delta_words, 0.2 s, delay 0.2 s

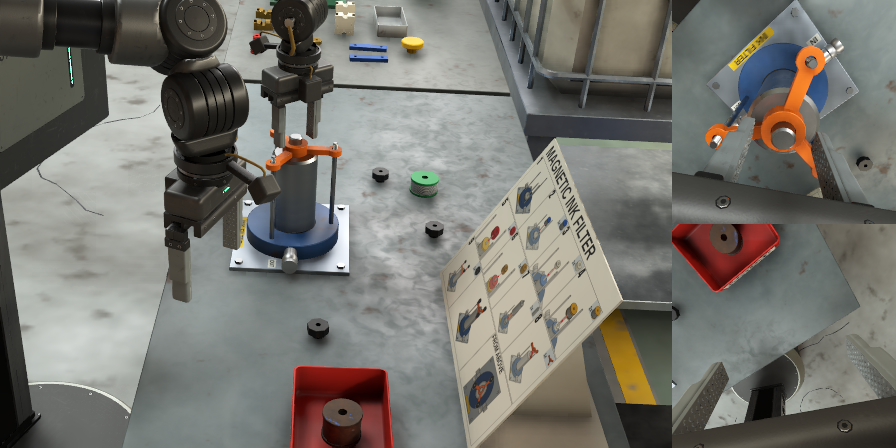R -116 664 967, 0 100 0, -38 0 -92, 110. L -27 744 1468, 0 100 0, 80 0 60, 54. Base. Camera 947, 3 53 85, 100 -5 0

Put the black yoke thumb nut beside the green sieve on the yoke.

R left 1 L right 35 up 45 away 47 ccw 22 close 10 B500500500
